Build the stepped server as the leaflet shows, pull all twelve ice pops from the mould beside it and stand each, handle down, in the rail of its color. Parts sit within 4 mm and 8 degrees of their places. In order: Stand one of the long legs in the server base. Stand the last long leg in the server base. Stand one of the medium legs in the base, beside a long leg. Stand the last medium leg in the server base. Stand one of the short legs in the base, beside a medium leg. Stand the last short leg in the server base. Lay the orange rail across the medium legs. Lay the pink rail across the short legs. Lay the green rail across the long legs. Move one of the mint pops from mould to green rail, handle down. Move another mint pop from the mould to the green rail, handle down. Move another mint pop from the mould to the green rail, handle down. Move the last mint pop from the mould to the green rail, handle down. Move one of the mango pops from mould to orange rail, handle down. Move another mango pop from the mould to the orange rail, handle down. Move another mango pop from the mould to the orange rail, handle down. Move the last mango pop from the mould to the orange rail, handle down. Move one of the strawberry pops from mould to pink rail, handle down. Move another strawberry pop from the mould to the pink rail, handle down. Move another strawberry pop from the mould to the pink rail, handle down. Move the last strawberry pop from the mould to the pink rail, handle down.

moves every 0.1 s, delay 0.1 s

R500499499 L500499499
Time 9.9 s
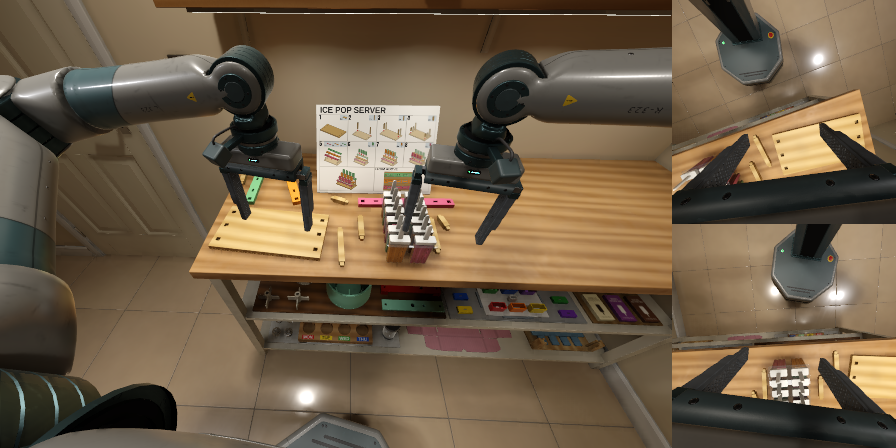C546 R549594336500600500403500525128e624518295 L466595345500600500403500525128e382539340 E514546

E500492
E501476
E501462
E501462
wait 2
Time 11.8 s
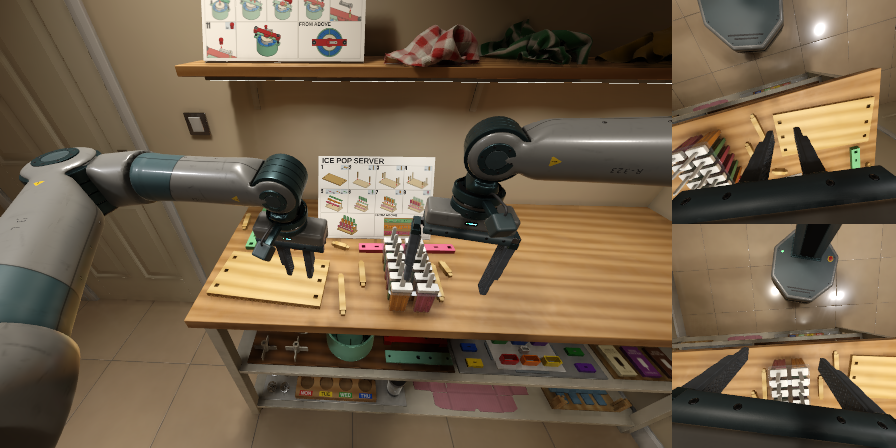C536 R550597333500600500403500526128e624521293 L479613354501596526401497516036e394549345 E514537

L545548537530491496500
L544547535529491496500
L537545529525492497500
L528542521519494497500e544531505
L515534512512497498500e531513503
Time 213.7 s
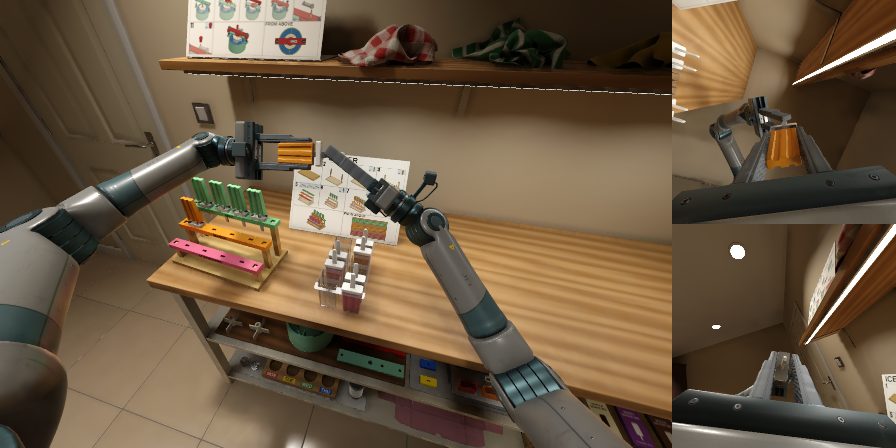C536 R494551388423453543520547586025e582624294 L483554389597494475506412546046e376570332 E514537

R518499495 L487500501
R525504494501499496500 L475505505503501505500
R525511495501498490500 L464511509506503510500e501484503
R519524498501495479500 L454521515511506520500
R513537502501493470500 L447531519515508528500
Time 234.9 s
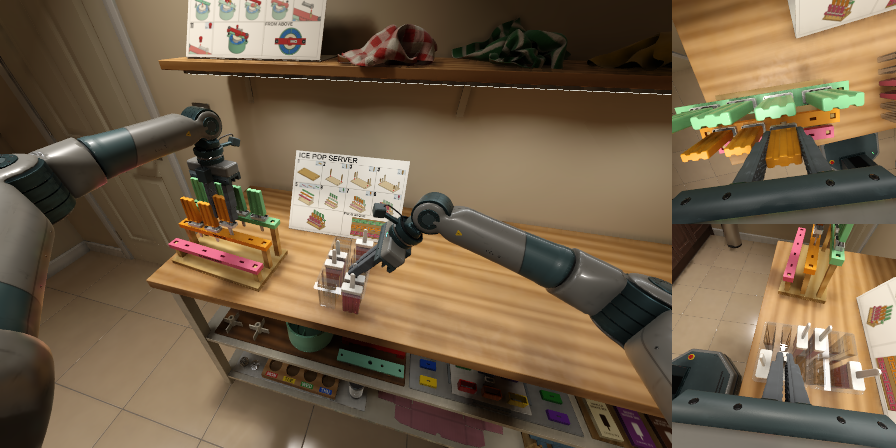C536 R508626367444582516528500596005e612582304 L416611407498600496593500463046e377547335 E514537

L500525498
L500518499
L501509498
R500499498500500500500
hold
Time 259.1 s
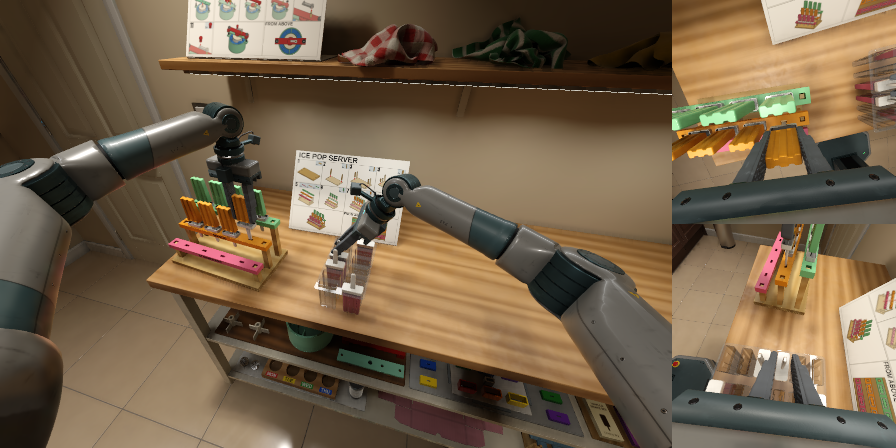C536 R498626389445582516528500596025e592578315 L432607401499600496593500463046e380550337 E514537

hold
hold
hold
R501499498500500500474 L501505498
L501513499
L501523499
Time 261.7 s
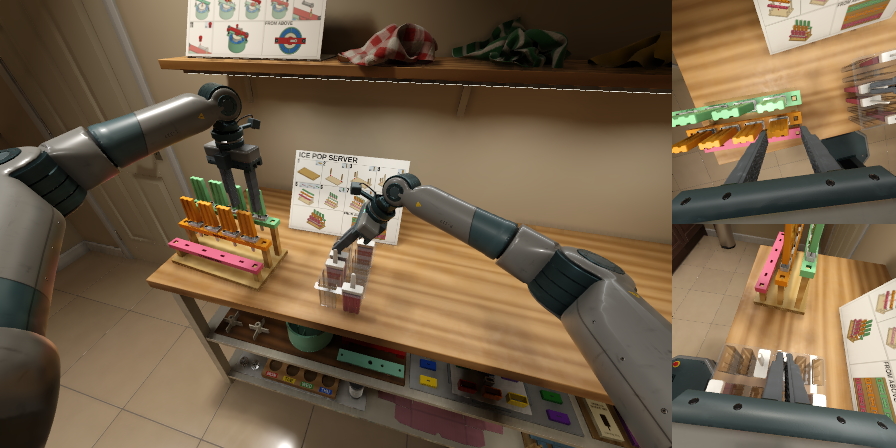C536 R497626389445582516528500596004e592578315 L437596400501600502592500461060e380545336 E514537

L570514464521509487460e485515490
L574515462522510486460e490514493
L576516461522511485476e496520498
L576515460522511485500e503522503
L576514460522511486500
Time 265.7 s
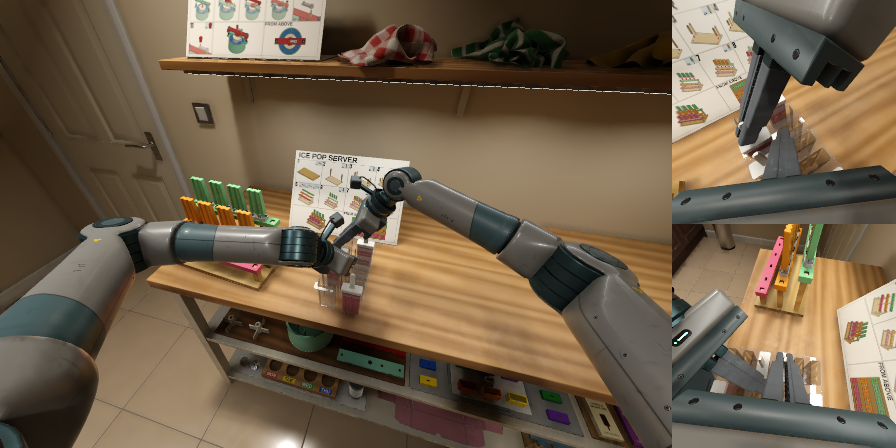C536 R497622389445582516529500596004e592576316 L510630382546570555576500435000e394580342 E514537

R501491498 L488465484e487478499
R501482497 L480458474500500500500e480476495
R500465498 L473454467499500499500e472474490
R500450498 L473451467498500496500e467473486
R500443499 L478451476494501488500e458478477
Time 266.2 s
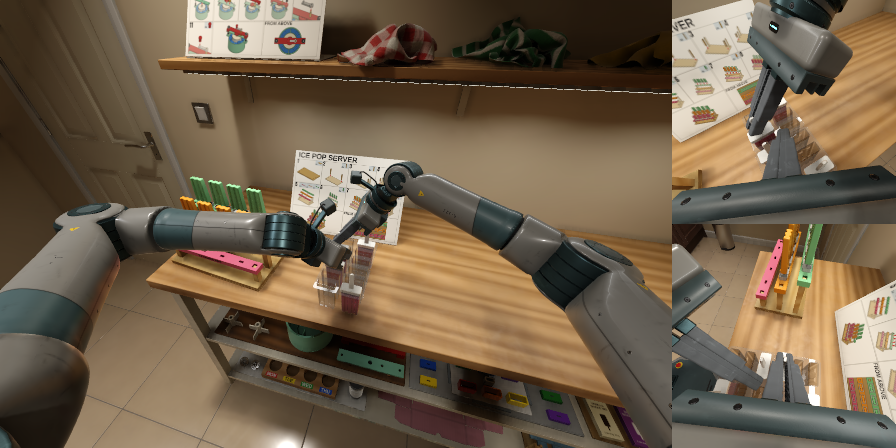C536 R497617389445582517529500596004e592573316 L504617375546570554576500435000e388571341 E514537

R501446498 L484452487491502478540e449485466
R501453498500499501500 L490452497487502469540
R501458498502499503500 L493452504485502464540
R503463496506499509500 L494450508483502462524
R506466495511499516500 L495449510484502461500
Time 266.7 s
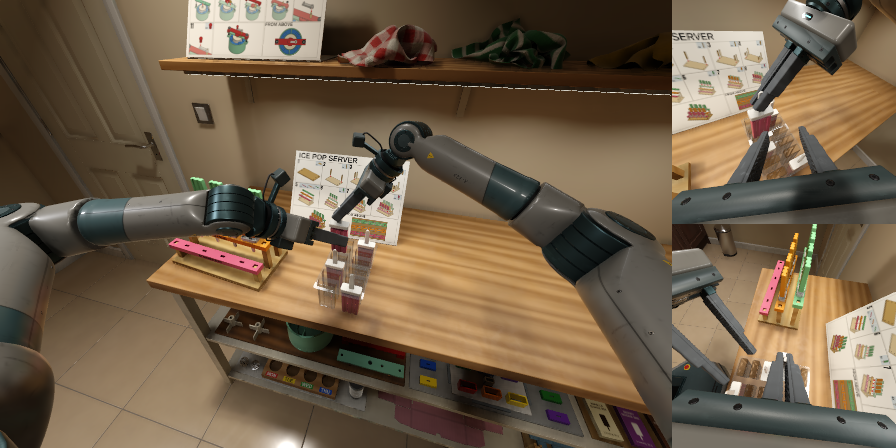C536 R498596389444581516528500596004e592561318 L497597369568559543569467436058e368565327 E514537

R509468494515498522500 L495448512485501462500
R510469493517497526500 L494449512486501464500
R511470492518496528500 L492448514487500466500e488517483
R511470491518497529500 L490447515487499467500e497530489
R511469491518497529500 L491450514487498467500e502542492
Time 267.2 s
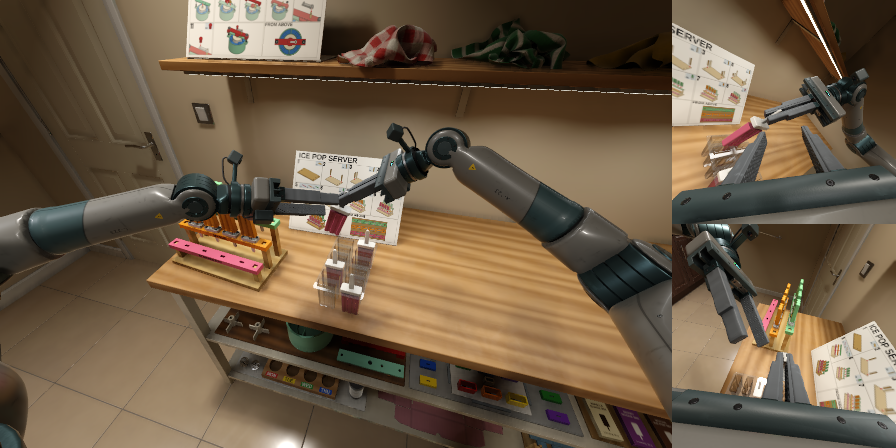C536 R500582387423556529527488595004e607573309 L494576375592524531538423448064e357566315 E514537

R512469490518497528500 L492458511487497468500e508551493
R513468490519497528500 L494467509488497468500e514561493
R513468489519497528500 L497482505489497470500
R514468489519497529500 L500498501490496470500
R515468488519497529500 L503510498491496472500
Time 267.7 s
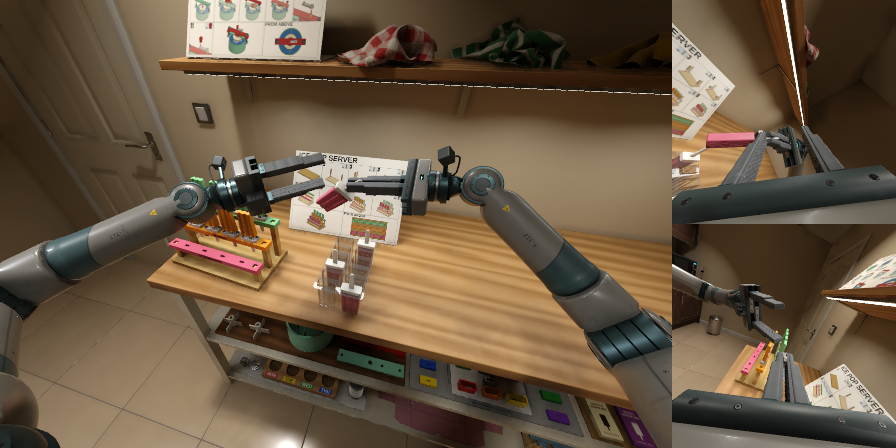C536 R505569383407512535531474591004e612597297 L490559381593486534499406466064e359586311 E514537

R516468488519497529500 L507515497492495475500
R516471488517498526500 L510512500494496480500
R513478490513498521500 L514504502496497488500
R509486493509499514500 L514498504
L510495502500500498500
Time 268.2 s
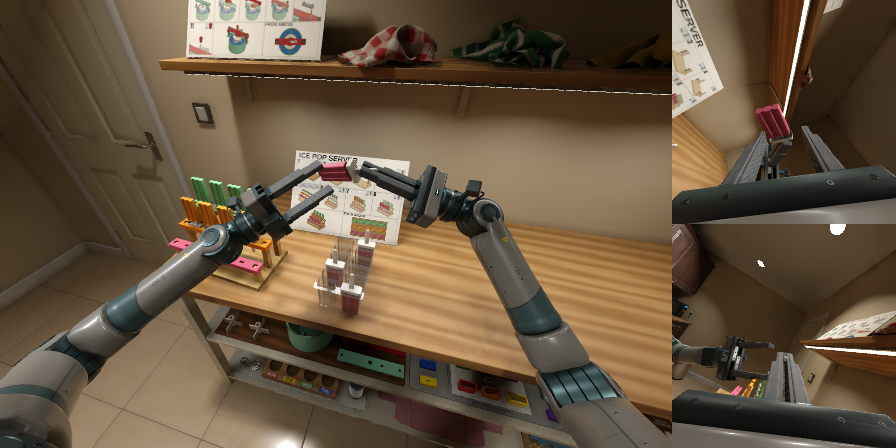C536 R511557379410468529540464585004e597621290 L493563382582461542469408476064e375619304 E514537

hold
R500498498
hold
hold
hold
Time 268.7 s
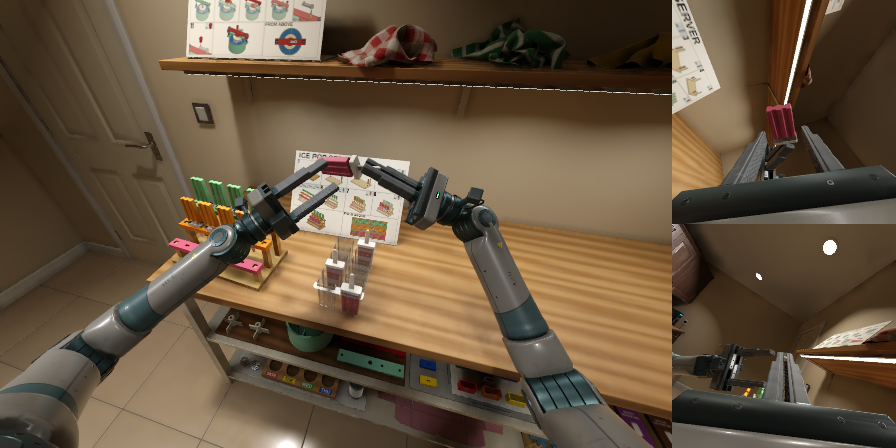C536 R512555379412461527542463583004e593624290 L495562382581460542468409476064e377620305 E514537

L505498501
L510496504
L518492508499500500500
L523488510
L523488510
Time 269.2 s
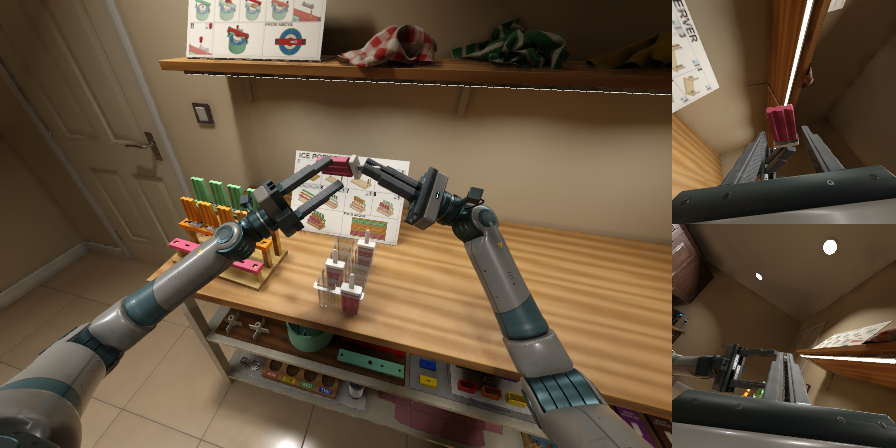C536 R512555379412461527541463583004e593624290 L499561385581460542467408476064e379619308 E514537

L518491507
L510494503
hold
hold
L501499498500500501492
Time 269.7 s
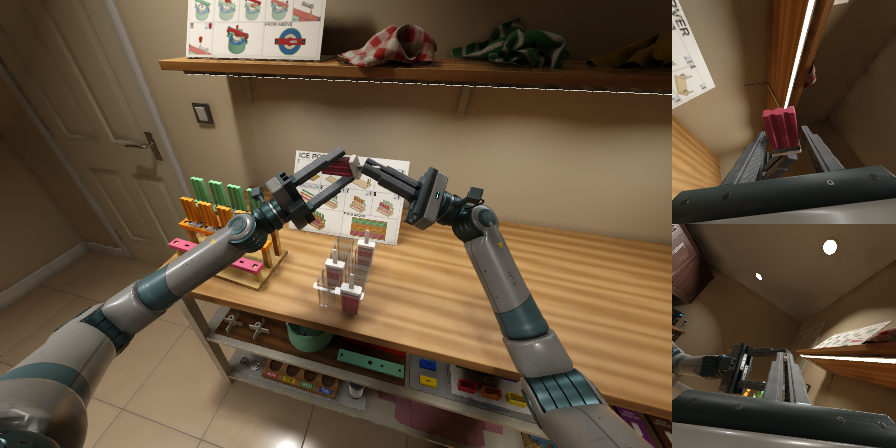C536 R512555378412461527541463583004e593624290 L504558387581460543467408477064e382614316 E514537

L501499499
hold
hold
R501498498
L501499498500500500486
hold
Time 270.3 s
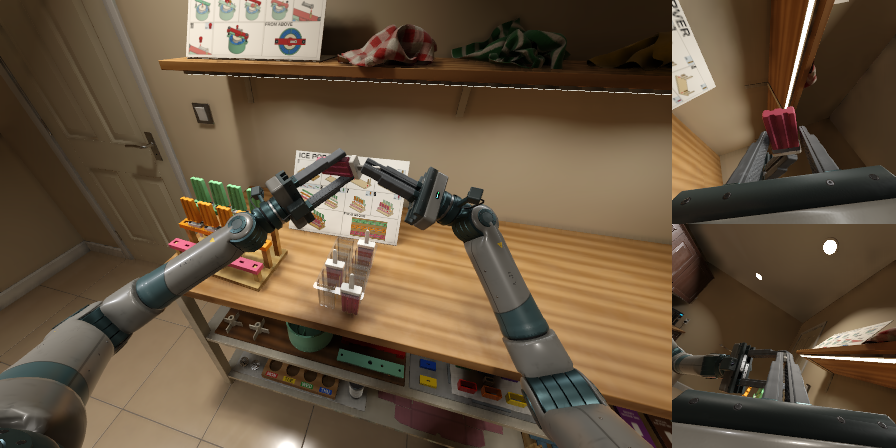C536 R512555379412461527541463583004e593624290 L504558387582461543468408477056e381613316 E514537

hold
hold
hold
hold
R500499498500500501521 L500499499
R499499499
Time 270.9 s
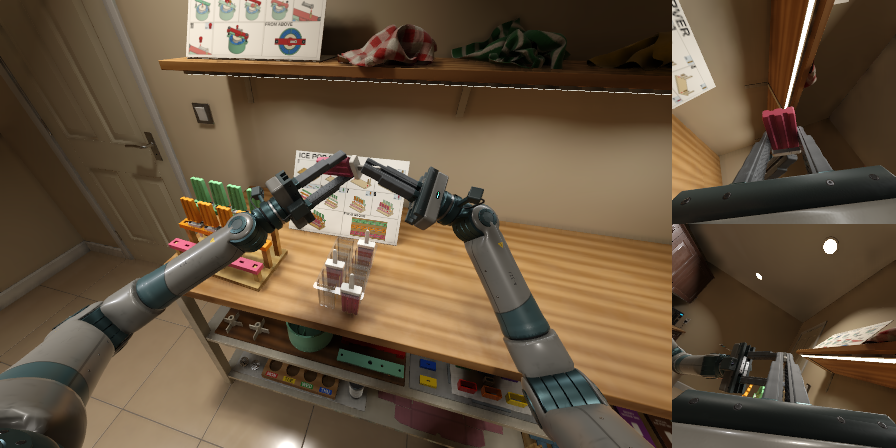C536 R512555378412461527541463583004e593624290 L504558387581461543468408477046e381613316 E514537

L499498500
R500499499 L498499500
R507498495 L494499502
R515497490500500499500 L488501504501500500500
R519498487499500498500 L477504507502500503500
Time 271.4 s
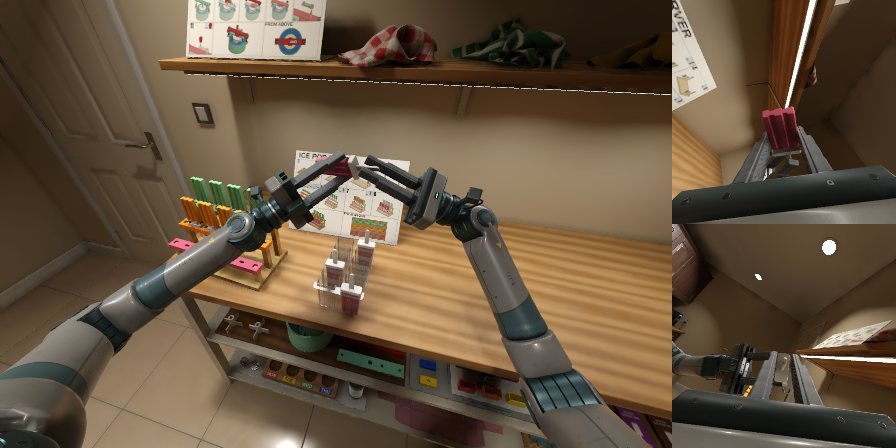C536 R512555378412461527542464583025e593624289 L503559388582461543468408477046e381613316 E514537

R516503488497501495500 L466510508503501508500
R503515493492501488500 L451518507504503516500e460475482
R490529499487502480500 L439525505506505524500e447458480
R479541503482502472500 L430529502507505530500e443447477
R475550505479503468500 L426531500508504532500e448445475
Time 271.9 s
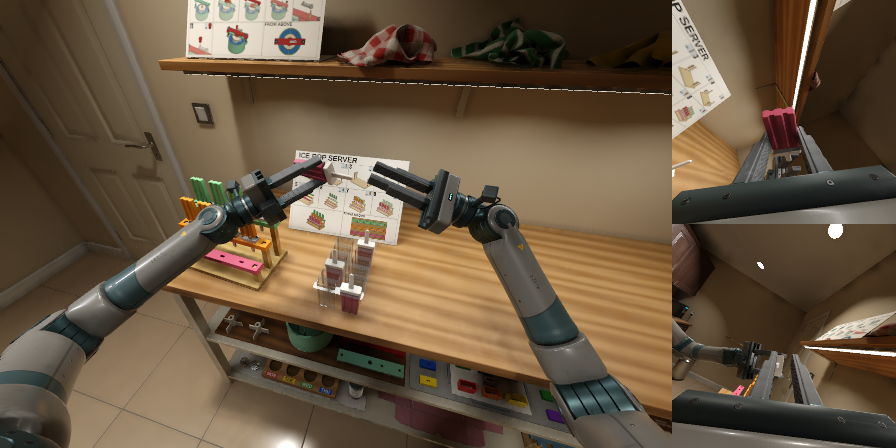C536 R516559375408474531538466586025e605619286 L487564392588472539482405473046e369608309 E514537

R475553505478503466500e531433524 L425531499509502532500e454447473
R476556505477504465500e515434530 L424531499511500530500e459449470
R477555505477504465500 L423530499513497529500e463451467
R478554505477504465500 L423529499514494527500e466451463
R480549503478504467500 L427527499513492525500e470446464
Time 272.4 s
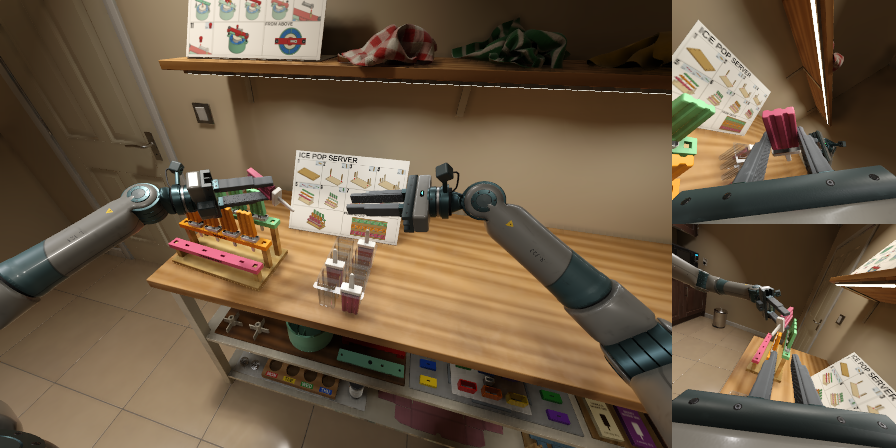C536 R504582378411530534529479594025e617593296 L455578392593509536524412459046e349585296 E514537

R483544501480503469500 L433525500513492522500e474431468
R486541500482503472500 L437523503512492522500
R488540500484503475500 L436524507512491524500e490408484
R490538500487503479500 L431526511512489528500
R494533499491502486500 L424528515513487531500
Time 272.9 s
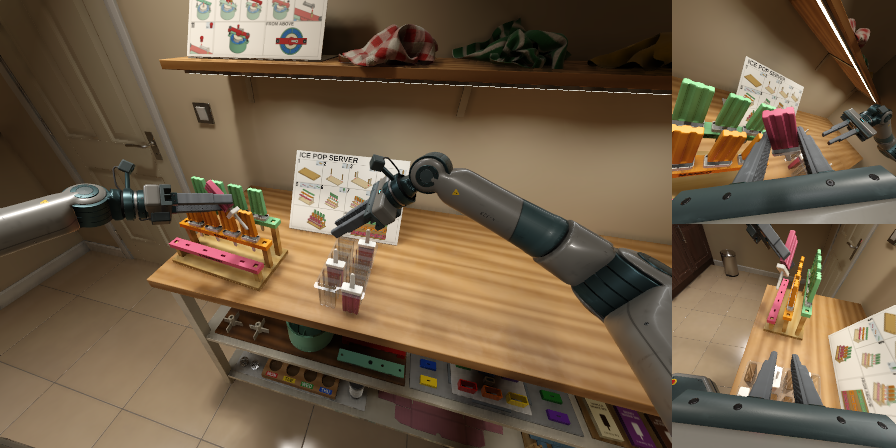C536 R497602380435573522527496596025e604573311 L426590395581531550556434449046e339554283 E514537

R497525498 L420530519512485534500
R500514498 L420531522512484535500
L425530524510485534500
L437529521509487530500
L451528517507490523500
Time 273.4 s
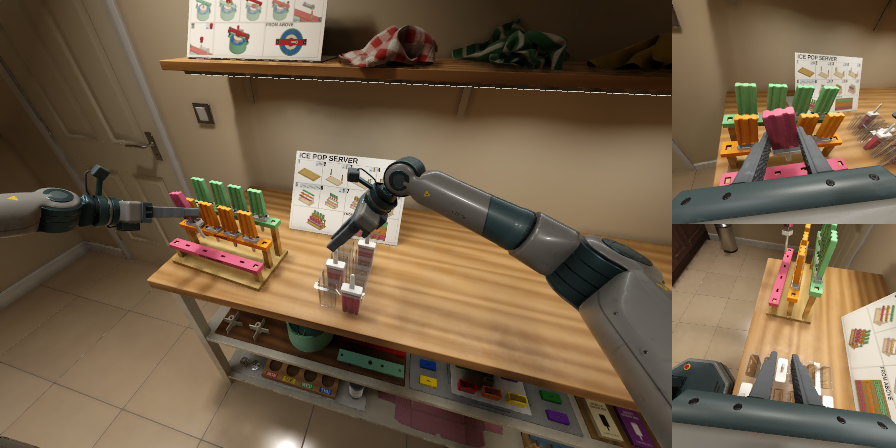C536 R495612380445582516529500596025e597572315 L392603404548551571587479456046e340533280 E514537

L472526509504494514500
L488520503502497506500
L498511499
hold
hold
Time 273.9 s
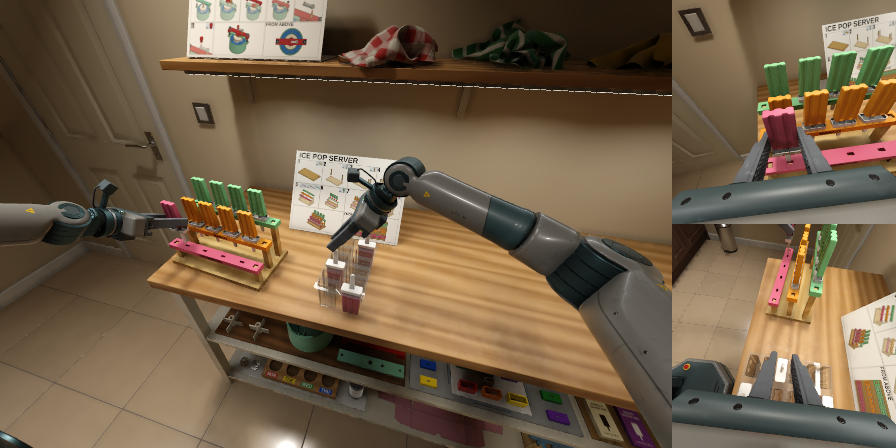C536 R495613380445582516529500596025e597572315 L379614409530555578593500464046e342531285 E514537

hold
hold
R501506500500501500500 L501502498
R501513500500502500500 L502505498
R501525500 L502508498
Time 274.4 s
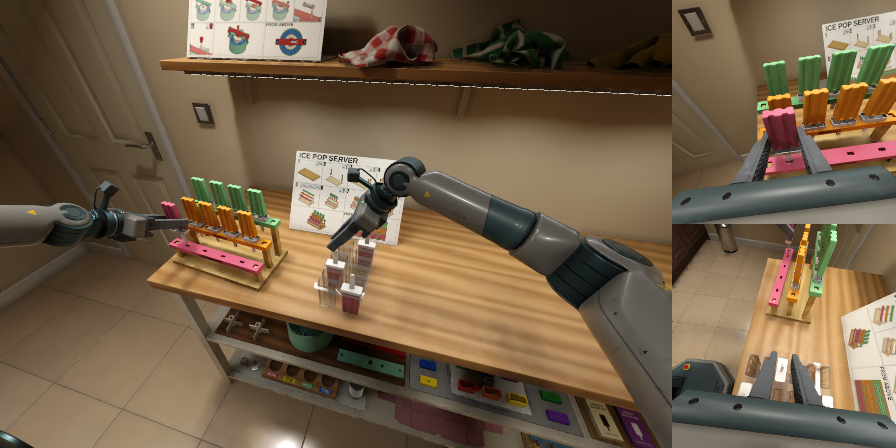C536 R495613380445582517529500596025e597572315 L380614409530555578593500464046e342532285 E514537

R501532499 L501507498
R501532499
R501525498 L500501498
R501513499501501500500
R501506498
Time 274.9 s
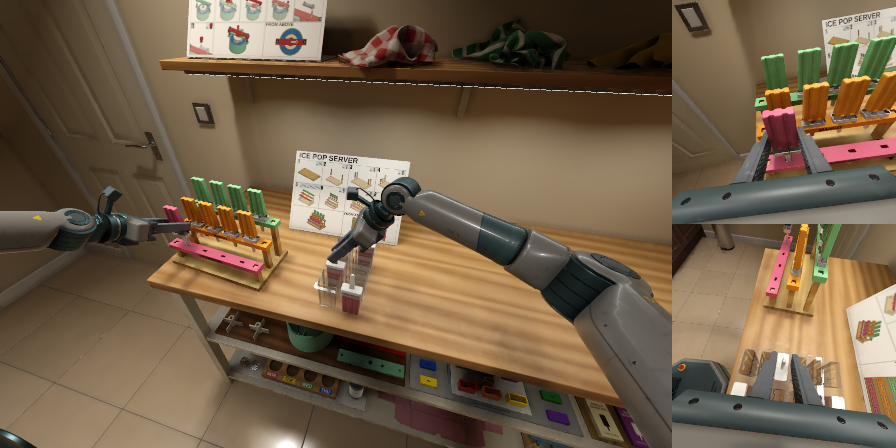C536 R495625380445582517530500595025e597579313 L380617409530555578593500464046e341534286 E514537

hold
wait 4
R501498499
L501497497
hold
hold
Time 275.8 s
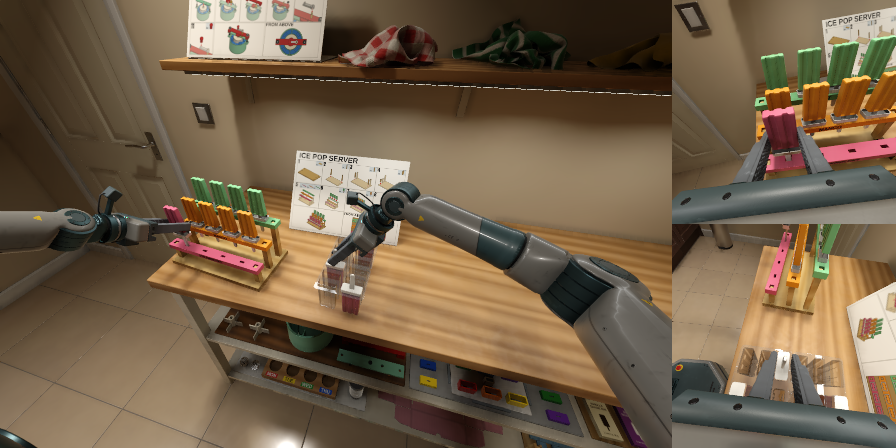C536 R495626380445582518531500595025e597580313 L380617409530555578593500464046e341535286 E514537

hold
R501499499500500500474 L500505498
L500512498
L500522498
L501526499500500501500
L501524498
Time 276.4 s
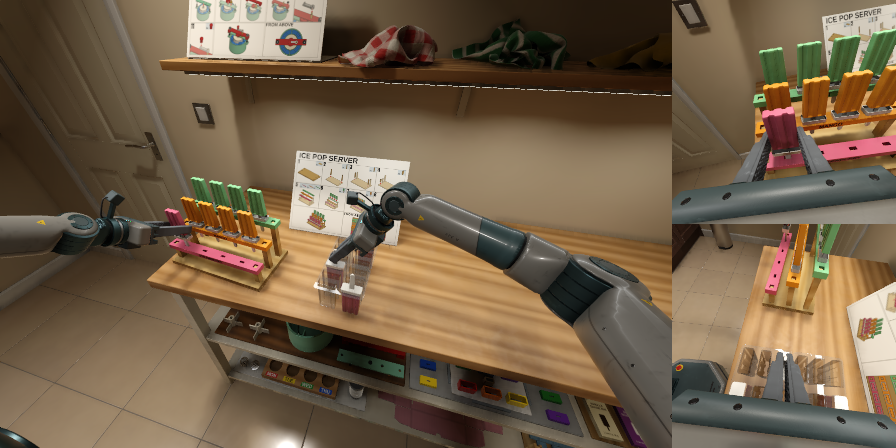C536 R495626380445582518531500595004e597580313 L380621409530555578593500464046e341538286 E514537

L501518498
L500508497500500500500
R500499498
hold
hold
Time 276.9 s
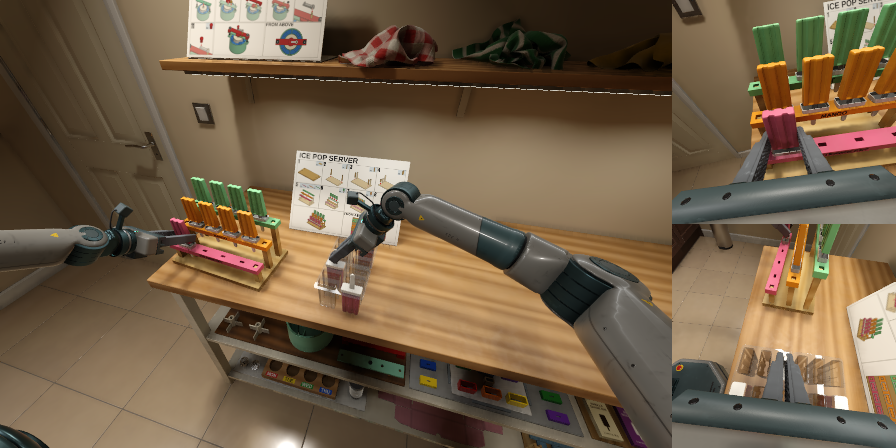C536 R495626380445582518531500595004e597580313 L380629409530555578593501464046e341544288 E514537

hold
hold
hold
L500499496
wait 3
L500498496500500500514
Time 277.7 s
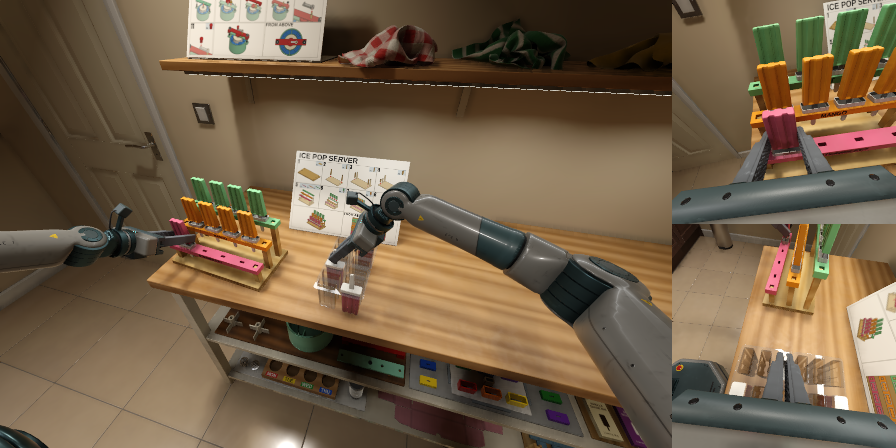C536 R495626380445582518531500595004e597580313 L380629409530555578593501464046e340544287 E514537

hold
L500496497500500500500
L499496495
L498493491
L496487486499500501500
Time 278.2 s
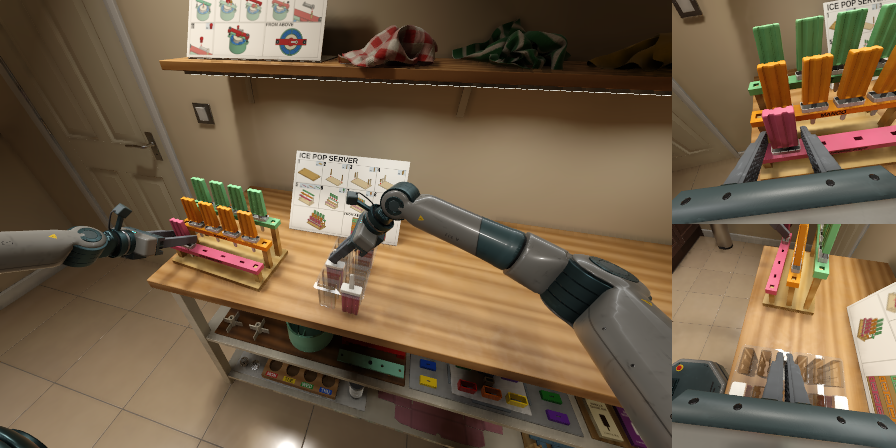C536 R495626380445582518531500595004e597580313 L380629408530555578593500464060e340544287 E514537

L493476474496501504500
L489466462491501509500
L487462457486502514500
L489464459482502517500
L493471467482502516500
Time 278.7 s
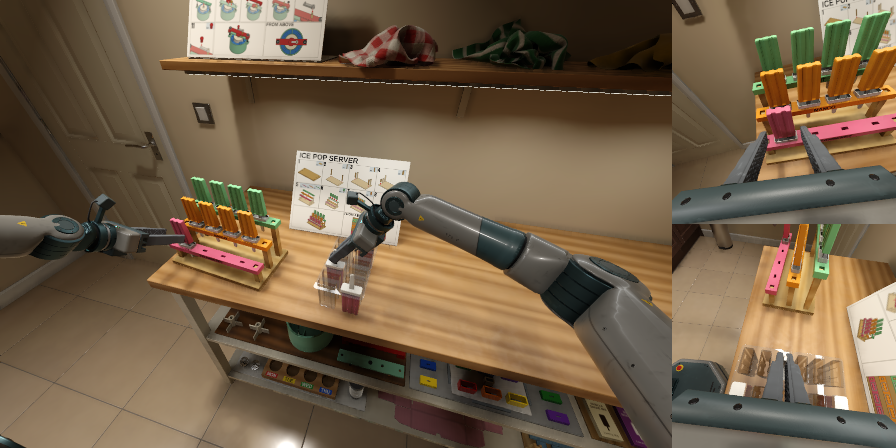C536 R495626380445582518531500595004e597580313 L376619398526563573593505463060e344523283 E514537

L497482479487501511500
L500491490493501506500
L500498496e505496504
Le499504501
hold
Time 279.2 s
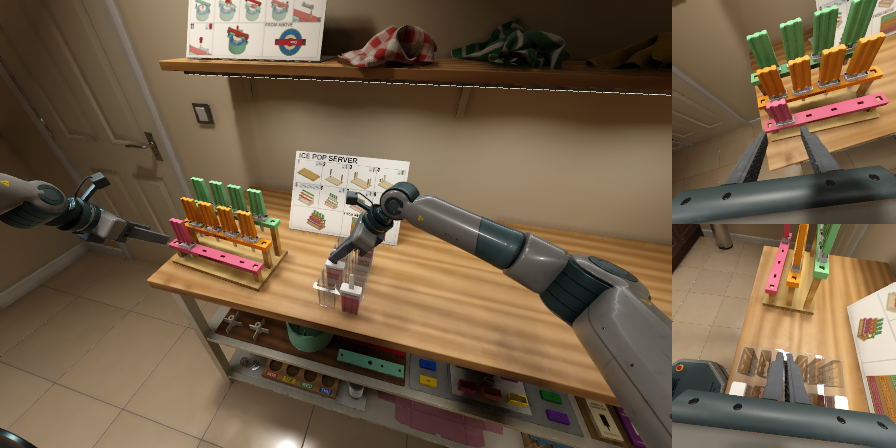C536 R495626380445582518531500595004e596580313 L374612389516578561591513460060e357498288 E514537

hold
Le495506499
hold
Le491511495
hold
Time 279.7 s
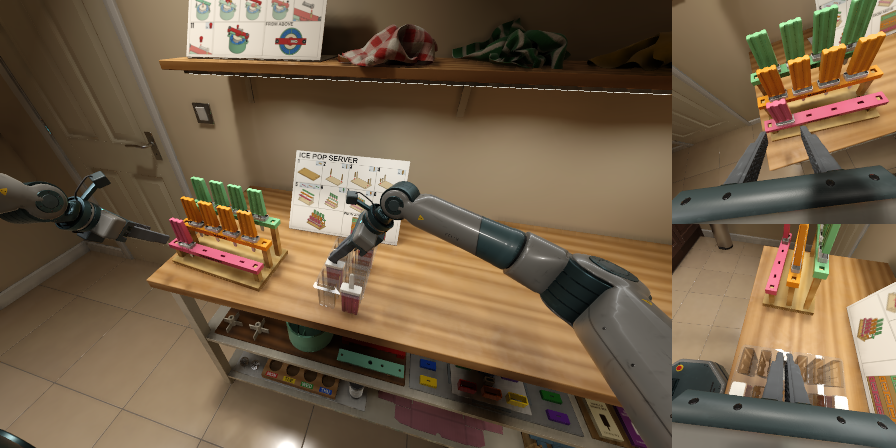C536 R495626380445582518531500595004e597580313 L374612389516578561590513459060e356500287 E514537

Le488515492
L505495494498501501460e488513490
L516487483494505503460e491504485
L533481474492510503460e495498484
L556482470494514498481e490508483
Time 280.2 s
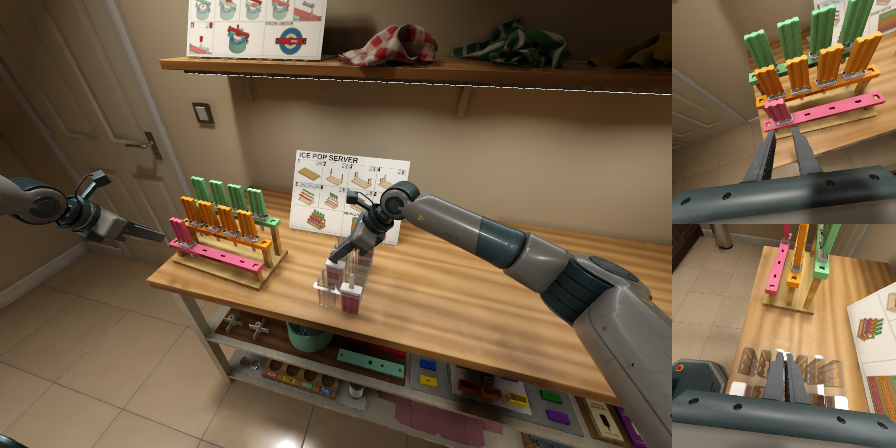C536 R495626380445582518531500595004e597580313 L375611388516579559590513458020e352503282 E514537

L574488473498517491500e480528484
L584495477502518483500e471549487
L588499482505519479500e468566493
L590501485507519476500
L591502487508519476500
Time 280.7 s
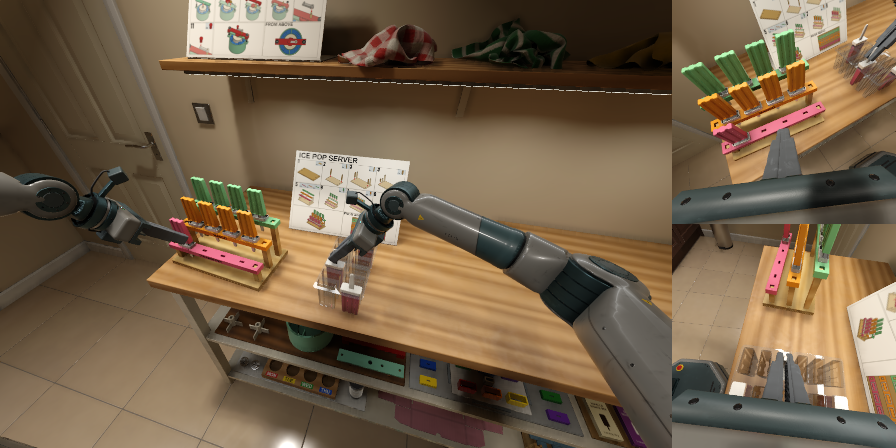C536 R495626380445582518531500595004e597580313 L404606377539577550578501438000e345512276 E514537

L591501490508520478500
L589501493508521481500
L581500497507521485500
L575500499505520489500e515609536
L570500503505521495500
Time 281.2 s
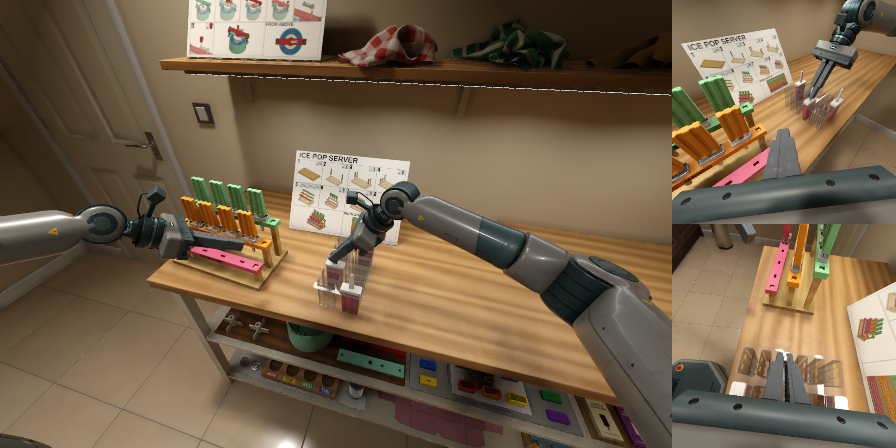C536 R495626380445582518531500595004e597580313 L441607373573555540555488417000e338552282 E514537

L570500506504523499500
L567501511504524504500
L562501516504525509500
L558500519504525513500
L555500523504527517500
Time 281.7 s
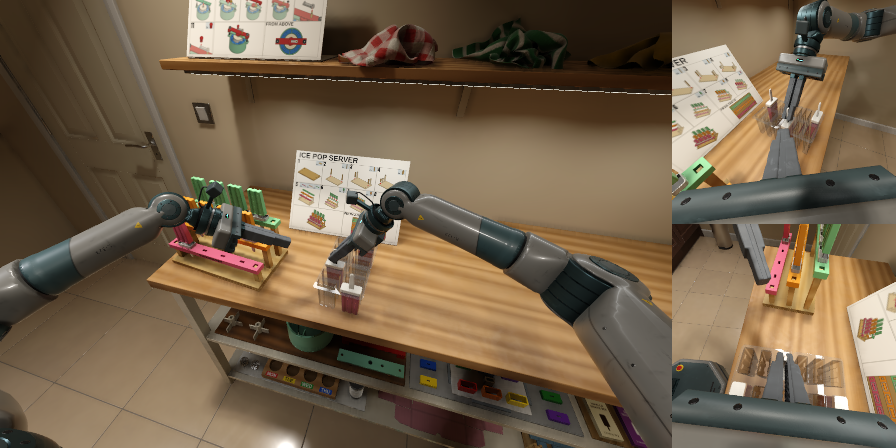C536 R495626380445582518531500595004e597580313 L470608377583553516524493403000e356589305 E514537

L554501526504528521500
L554502528505528523500
L554504529506528524500
L548510522505523521500
L539517512504516515500
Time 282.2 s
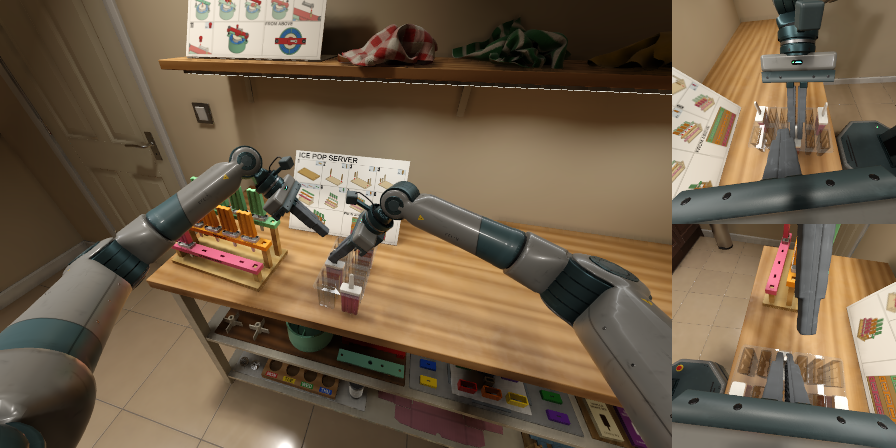C536 R495626380445582518531500595004e597580313 L493609388566574489483500401000e393588338 E514537

L532529501502508508500
L529539494
R499499498 L526539491
L521532492
L513522495
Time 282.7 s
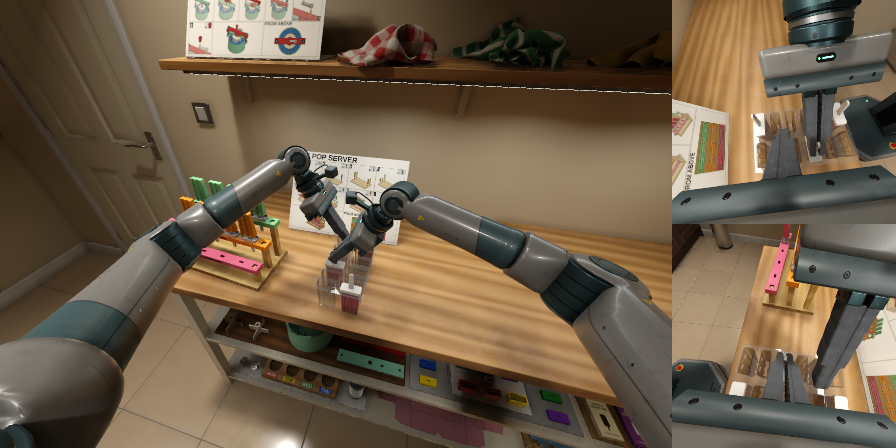C536 R495626380445582518531500595004e596580313 L508622390553583482468499405000e412588346 E514537

L506516496
L501514497
L500514497
L499515497
L500514497
